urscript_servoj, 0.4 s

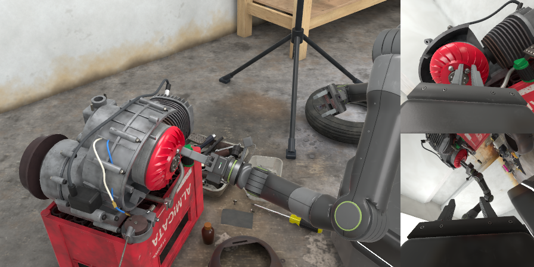R joints 26 3 37 102 -105 -165, 456 -36 315, -21 95 23, -67 3 -74, 58. L joints -21 36 98 -95 -38 86, 434 551 414, 85 49 20, 47 -55 -69, 18. Torso joints 229. Camera -333 1043 1117, 67 -47 -58, -60 -80 -4
servoj([0.4457, 0.0554, 0.6495, 1.7823, -1.8340, -2.8844]) # right
rq_move(120) # right
servoj([-0.3580, 0.6218, 1.7039, -1.6494, -0.6677, 1.4938]) # left
rq_move(214) # left
set_torso([0.229])

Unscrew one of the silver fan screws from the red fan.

servoj([-0.3480, 0.6063, 1.6843, -1.6749, -0.6603, 0.6896]) # left
rq_move(191) # left
